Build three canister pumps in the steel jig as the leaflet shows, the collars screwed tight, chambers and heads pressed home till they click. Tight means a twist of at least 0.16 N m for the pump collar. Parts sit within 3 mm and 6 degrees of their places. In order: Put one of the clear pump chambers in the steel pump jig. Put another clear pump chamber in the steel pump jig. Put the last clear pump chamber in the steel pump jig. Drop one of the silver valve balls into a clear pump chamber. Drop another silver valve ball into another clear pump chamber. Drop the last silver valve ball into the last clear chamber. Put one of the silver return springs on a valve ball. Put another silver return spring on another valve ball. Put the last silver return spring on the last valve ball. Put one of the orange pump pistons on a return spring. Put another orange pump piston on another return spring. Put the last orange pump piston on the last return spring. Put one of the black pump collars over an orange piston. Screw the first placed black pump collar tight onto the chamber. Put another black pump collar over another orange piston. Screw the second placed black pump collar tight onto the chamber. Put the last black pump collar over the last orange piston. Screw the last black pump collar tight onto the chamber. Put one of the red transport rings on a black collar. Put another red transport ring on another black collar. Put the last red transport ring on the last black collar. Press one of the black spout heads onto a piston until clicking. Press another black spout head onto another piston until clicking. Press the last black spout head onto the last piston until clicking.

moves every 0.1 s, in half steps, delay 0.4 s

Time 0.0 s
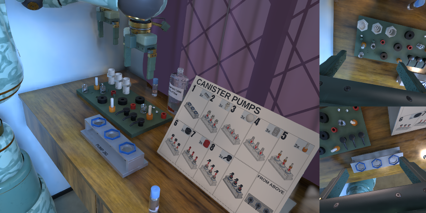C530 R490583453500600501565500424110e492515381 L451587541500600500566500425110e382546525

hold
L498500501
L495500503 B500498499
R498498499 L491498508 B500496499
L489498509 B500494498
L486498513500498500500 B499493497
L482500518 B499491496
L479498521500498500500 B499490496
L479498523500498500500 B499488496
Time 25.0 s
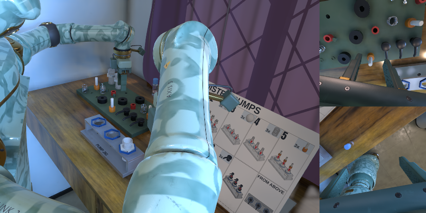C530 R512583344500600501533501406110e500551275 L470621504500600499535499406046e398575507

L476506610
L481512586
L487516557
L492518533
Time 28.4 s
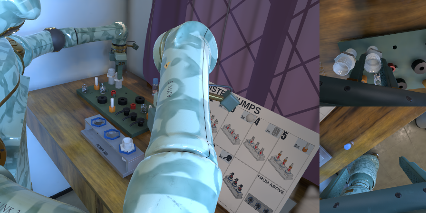C530 R512583344500600501533500406110e500551276 L462632548499600499535500406030e403580506

L515438463500502500500
L529454429
L538476401
L545492382
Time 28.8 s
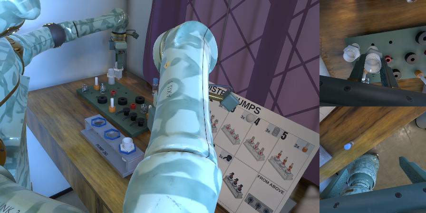C530 R512583344500600501533500406110e500551276 L461617548500600500535500406030e404575507

L544502373
L540502372
L534502370
L528502369
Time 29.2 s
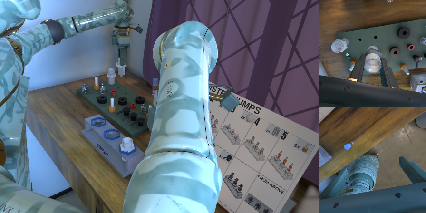C530 R512583344500600501533500406110e500551276 L469609530500600501534501406030e402572507

L522504369
L515504365498502499500
L507504364
L500502366
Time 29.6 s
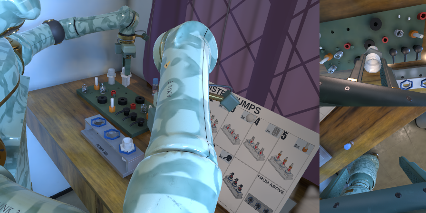C530 R512583344500600501533500406110e500551276 L475610503500600501534501406030e405572507

L493502367
L488502365
L483502368
L480504371
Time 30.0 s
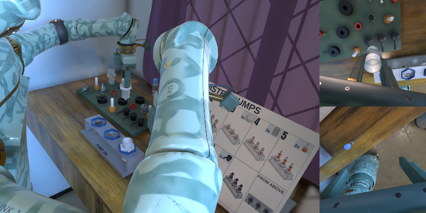C530 R512583344500600501533500406110e500551276 L477610480500600501533501406030e410571506

L479518381
L481532403
L486538442
L492536477
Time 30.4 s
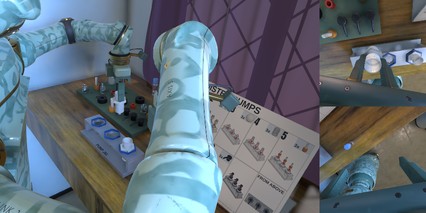C530 R512583344500600501533500406110e500551276 L474611453500600501533501406030e421569503

L497522495
hold
hold
hold
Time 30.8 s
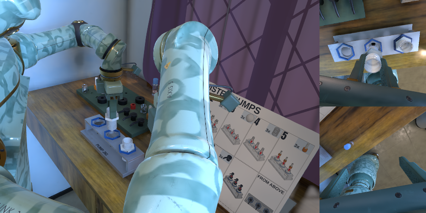C530 R512583344500600501533501406110e500551276 L471617437500600501533500406030e433569498

L500500500
L500504500
L502508501499498502500
L500512500
L500512500
L498510499e501516498
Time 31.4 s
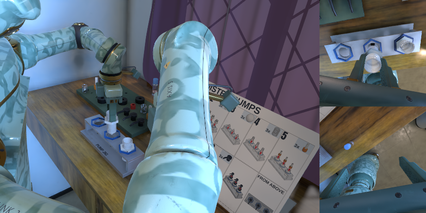C530 R512583344500600501533501406110e500551276 L471619437500600500533500406030e433571498

L498510499
L498512499
L500510500
L500510500
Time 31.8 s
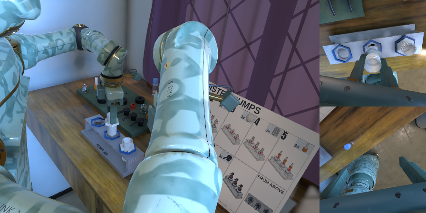C530 R512583344500600501533501406110e500551276 L471621437499600500534500406030e433573498

L498510499
L498510499
L498510499
L500512500
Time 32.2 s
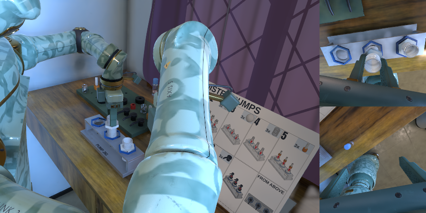C530 R512583344500600501533501406110e500551275 L471624437499600500534500406030e433575498

L500512500
L498510499
L498510499
L500510500
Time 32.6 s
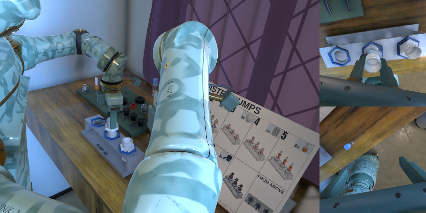C530 R512583344500600501533501406110e500551275 L471626437499600500534500406030e433577497

L500512500
L498512499
L498510499
L498510499
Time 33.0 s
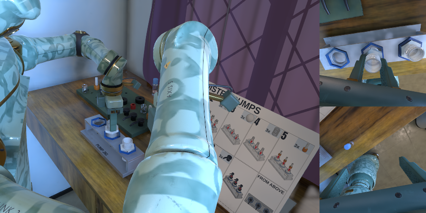C530 R512583344500600501533501406110e500551275 L471629437499600500534500406030e432579497

L498510499
L500512500
L500512500
L498512499
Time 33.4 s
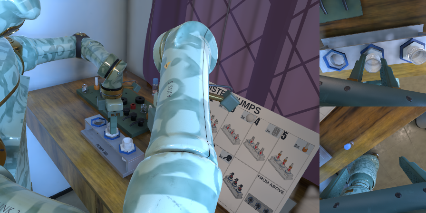C530 R512583344500600501533501406110e500551276 L471631437499600500534500406030e432581497

L498516499
L498520499
L498524499
L500500500500500500500
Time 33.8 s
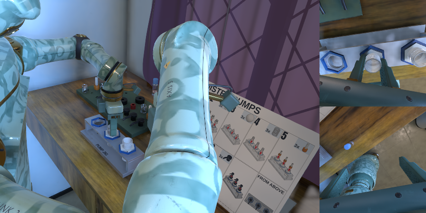C530 R512583344501600501533501406110e500551276 L471633437500600500534500406030e432582497

hold
hold
hold
hold
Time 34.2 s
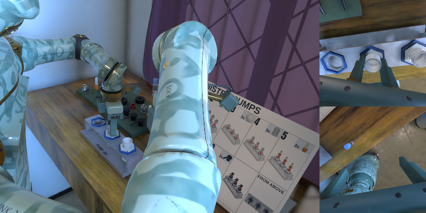C530 R512583344501600501533501406110e500551276 L471633437500600500534500406030e432582497

hold
L498498499500500500516
hold
L498498499499500502500
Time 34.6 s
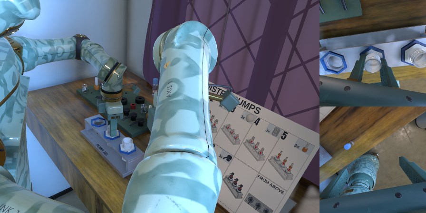C530 R512583344500600501533501406110e500551275 L471634437500600500534500406030e432582497

hold
hold
L499490498
L499478498
L500460500
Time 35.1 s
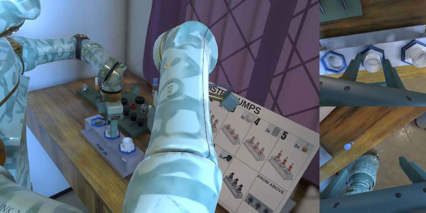C530 R512583344500600501533501406110e500551275 L471633437499600500534500406046e432581497

L499448502
L494446527
L488454563
L482470597
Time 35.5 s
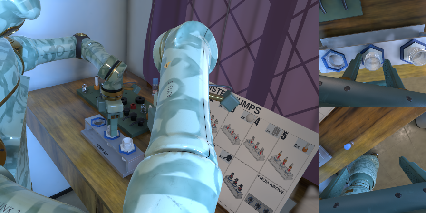C530 R512583344500600501533501406110e500551275 L471630436499600500534500406046e433578497

L478488617
L476498624
L475502626
L475502626
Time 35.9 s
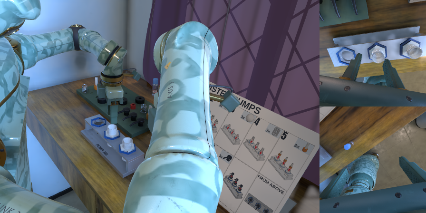C530 R512583344500600501533501406110e500551275 L470621443499600500534500406046e427573500

L477502627
L477502629
L477502629
L477502627
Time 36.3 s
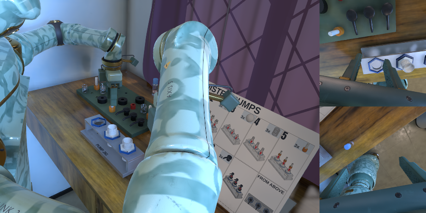C530 R512583344500600501533501406110e500551275 L466620471499600499534499406046e401573507

L477502629502500499500
L477504627
L477504629
L477502629
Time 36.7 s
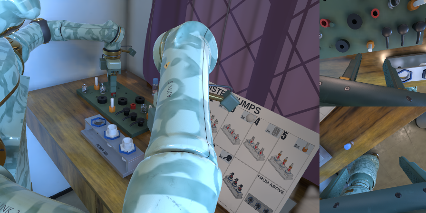C530 R512583344500600501533501406110e500551275 L462620494499600499534499406046e392572507

L477502629
L477502627
L478502623
L481506607
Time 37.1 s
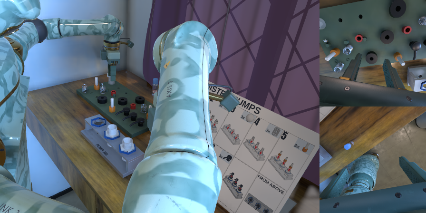C530 R512583344501600501533501406110e500551275 L457620524500600499534499406046e388572507

L486510583
L490516553
L495518530
L498514514
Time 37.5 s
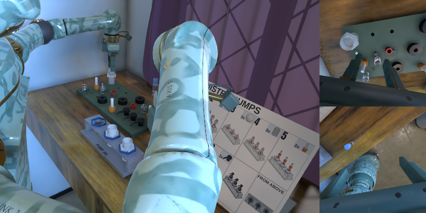C530 R512583344501600501533501406110e500551275 L453621550500600498534499406046e397574507

hold
L500502500
hold
hold
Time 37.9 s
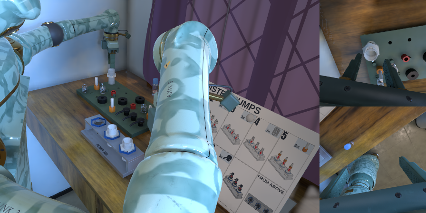C530 R512583344501600501533501406110e500551275 L451624559500600499534499406046e403575507

L500504500
L500510500
L500526500501500498500
L501544498
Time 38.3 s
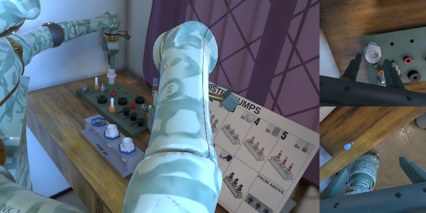C530 R512583344500600501533501406110e500551276 L451625560499600500534500406046e403575507

L498542499
L498526499
hold
L501502498
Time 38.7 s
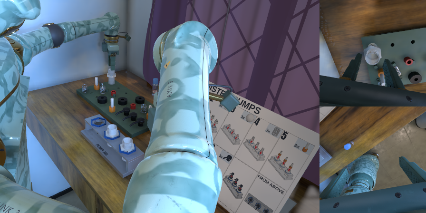C530 R512583344500600501533501406110e500551275 L451629560500600500534500406046e402577507

L500500500500500500460
L500500500500500500460
L498498499500500500460
L498498499500500500490
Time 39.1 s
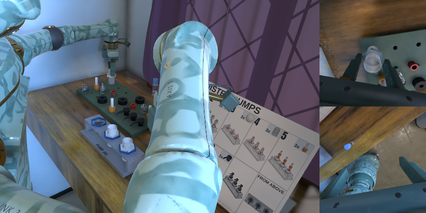C530 R512583344500600501533501406110e500551275 L451634560500600500534500406046e402578506

L500498500500500500490
L500498500500500500490
hold
hold
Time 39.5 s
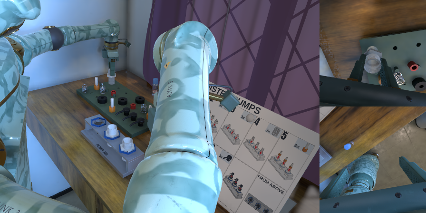C530 R512583344500600501533500406110e500551275 L451634560500600500534500406030e402578506

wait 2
L498488499
L498476499
L498462499
L500452494
L503440468
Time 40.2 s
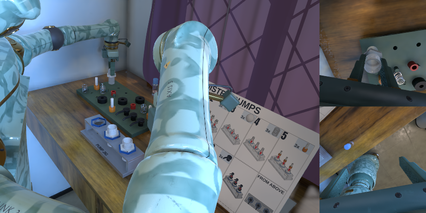C530 R512583344500600501533500406110e500551276 L451634560500600500534500406030e403578506

L504432438
L504438409
L506454389
L507468377
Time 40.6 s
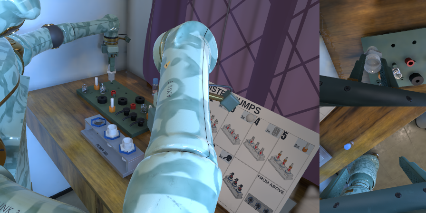C530 R512583344500600501533500406110e500551276 L451627560500600500534500406030e402576507

L508474375
L508478373
L508480373
L508484375496502501500
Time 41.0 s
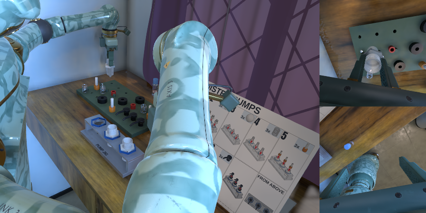C530 R512583344500600501533500406110e500551276 L452615543500600502534501406030e390572507

L508486373
L509490371
L508494373
L508500373e538496505
